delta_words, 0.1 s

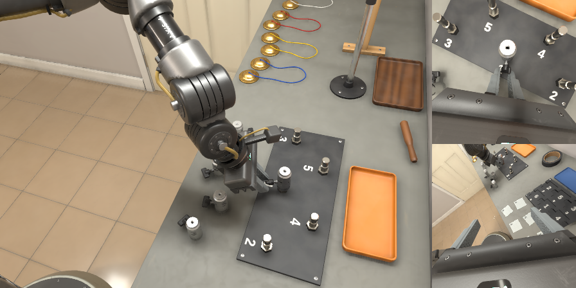R -250 400 -34, 38 64 67, 76 19 -62, 110. L 44 623 407, 44 89 7, -9 12 -99, 17. Camera 658, -7 77 64, 100 9 0

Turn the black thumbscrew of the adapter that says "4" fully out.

R away 1 L away 2 tipnear 7 tipleft 1 close 8
